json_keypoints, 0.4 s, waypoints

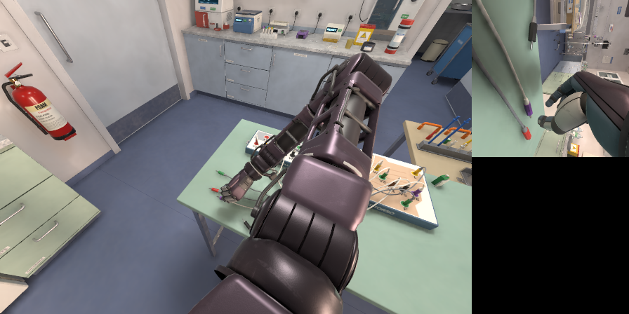R 290 -302 894, 68 18 -71, -25 97 0, 9, tips 12 24 104, 13 55 105, 5 37 62, -8 34 55, -18 33 50. Base. Head -56 48. Camera 93 -69 1412, 37 -56 -74, -83 -55 0
{"arm": {"points": [207.6, -323.4, 978.3, 293.3, -315.8, 893.5, 286.1, -288.2, 893.5], "thumb": [12.3, 24.5, 104.2], "index": [12.8, 54.7, 105.5], "middle": [5.0, 36.6, 62.5], "ring": [-8.2, 33.9, 55.3], "little": [-17.8, 33.2, 49.9]}, "base": [0.0, 0.0, 0.000], "head": [-0.986, 0.830]}

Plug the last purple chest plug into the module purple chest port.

{"arm": {"points": [216.1, -315.5, 945.2, 302.2, -313.8, 860.4, 297.0, -285.7, 860.5], "thumb": [12.2, 24.7, 104.1], "index": [12.6, 54.8, 105.4], "middle": [5.5, 36.6, 62.0], "ring": [-8.3, 33.9, 55.4], "little": [-17.3, 33.2, 49.6]}, "base": [-0.2, 0.0, 0.000]}
